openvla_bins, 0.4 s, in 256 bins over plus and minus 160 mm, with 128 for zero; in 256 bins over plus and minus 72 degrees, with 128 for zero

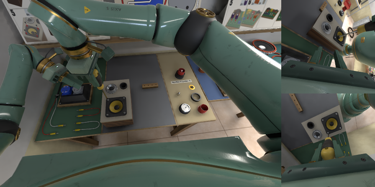R -163 -53 390, 0 50 86, -4 86 -50, 31. L -299 -44 505, 72 50 48, 27 43 -86, 40. Base. Head -5 59. Camera 598, 0 -51 -86

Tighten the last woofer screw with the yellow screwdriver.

135 127 115 127 90 64 2 128 128 128 128 128 128 92 128 128 128 128 128
